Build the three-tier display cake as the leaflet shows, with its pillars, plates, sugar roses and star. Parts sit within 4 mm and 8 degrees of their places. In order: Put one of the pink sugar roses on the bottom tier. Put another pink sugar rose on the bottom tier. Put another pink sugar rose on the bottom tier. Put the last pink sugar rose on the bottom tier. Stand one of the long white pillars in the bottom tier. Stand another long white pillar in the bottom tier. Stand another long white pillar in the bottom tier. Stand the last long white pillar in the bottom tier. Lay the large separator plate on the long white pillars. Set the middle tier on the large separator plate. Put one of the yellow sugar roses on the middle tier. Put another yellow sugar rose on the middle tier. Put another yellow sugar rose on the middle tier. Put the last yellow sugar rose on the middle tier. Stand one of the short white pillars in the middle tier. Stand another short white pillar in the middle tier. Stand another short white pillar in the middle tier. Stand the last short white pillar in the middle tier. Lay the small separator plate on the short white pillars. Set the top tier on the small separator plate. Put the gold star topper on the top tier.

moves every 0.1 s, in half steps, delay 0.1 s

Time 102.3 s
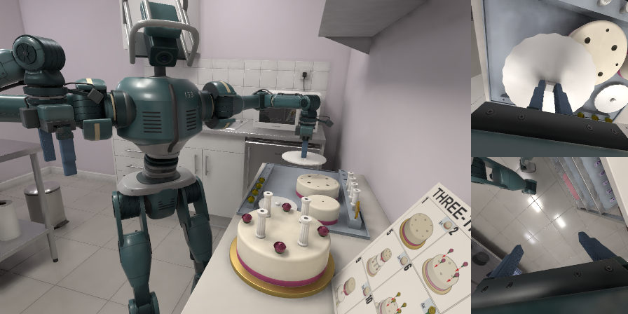C517 R410550377500600500575500434110e341522383 L573580503500600501472501404019e532530567

L464482397
L463484399
L465484400
L465484400
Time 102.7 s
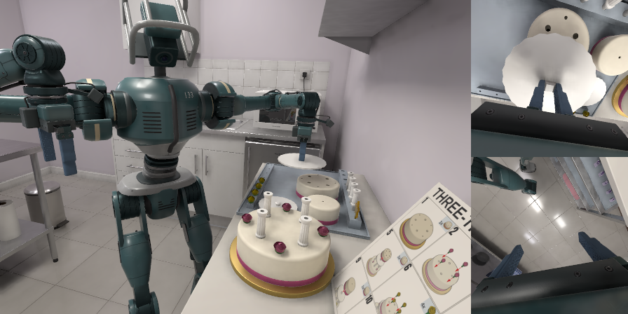C517 R410550376500600500575500434110e341522383 L565577481500600501473501404019e546530556

L465482400500498500500
L465482400
L464482397
L464484397498500499500e539492397
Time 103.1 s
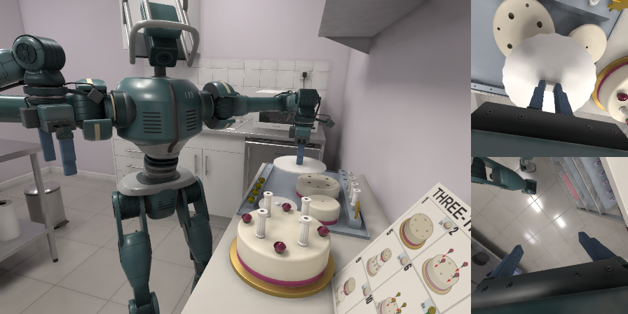C517 R410550376500600500575500434110e341522383 L558573460500600501474501404019e559530537

L464482397e531488396
L465482400e522484392
L465484400
L465486400500498500500
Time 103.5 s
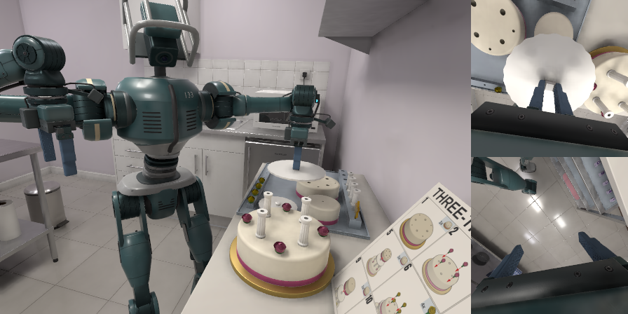C517 R410550377500600500575500434110e341522383 L550570438500600501474501404019e566527513

L465490400
L464494397
L465498400
L470502418498500499500
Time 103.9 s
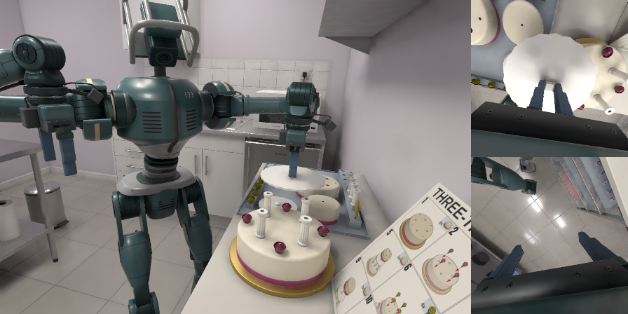C517 R410550376500600500575500434110e341522383 L542568417500600501475501403019e565526490

L478502439
L489502467
hold
hold
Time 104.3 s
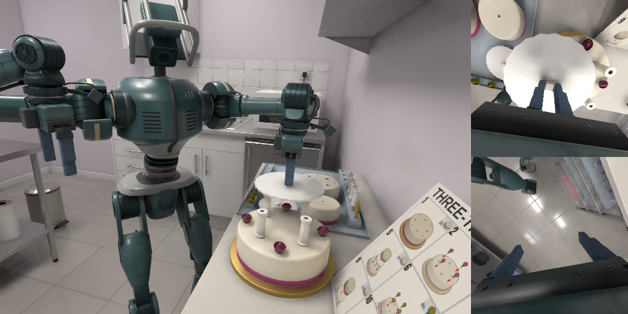C517 R410550376500600500575500434110e341522383 L538569406500600501475501403019e562525476

hold
L496500480
L490500457
L486500444502500501500
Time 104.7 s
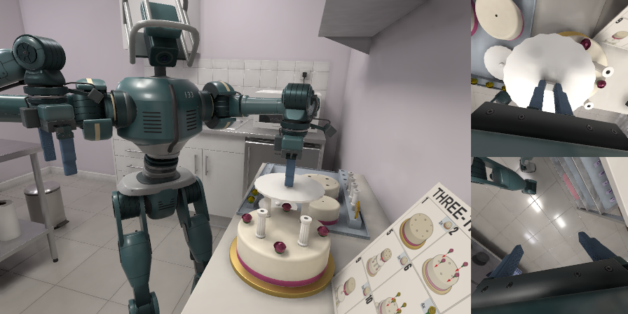C517 R410550377500600500575500434110e341522383 L538569403500600501475501403019e561525475

L484498441e472490441
L485498445502500499500e471490450
L487500452e472492454
L491506466
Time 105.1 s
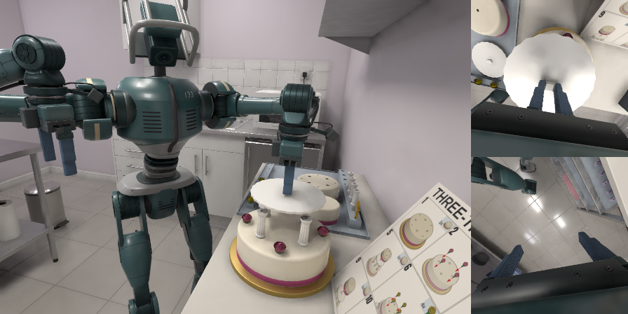C517 R410550377500600500575500434110e341522383 L535569392500600503475503403019e555524463

L497510482
L499512496
L500514500
L500516500
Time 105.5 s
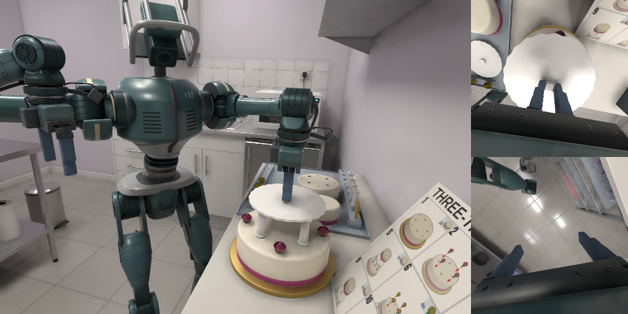C517 R410550377500600500575500434110e341522383 L534571388500600502475502403019e553525459

L500516500
L500508500
hold
L500506500
hold
L502506501502500501517
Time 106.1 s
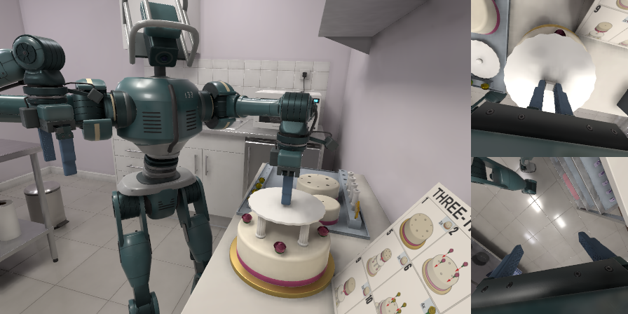C517 R410550377500600500575500434110e341522383 L534573388500600502475502403019e553526459

hold
hold
hold
L498496501
